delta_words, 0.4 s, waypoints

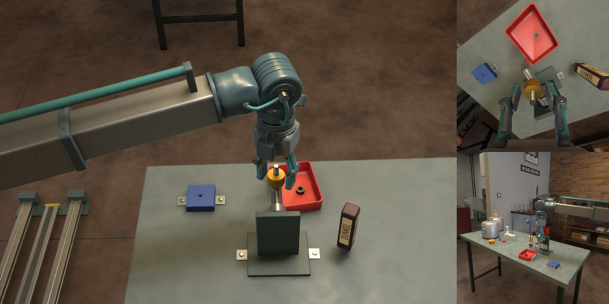R 39 773 671, 0 100 0, 88 0 -47, 46. Base. Camera 919, -5 72 69, 100 7 0

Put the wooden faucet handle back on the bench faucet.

R up 21 ccw 25 B500500500
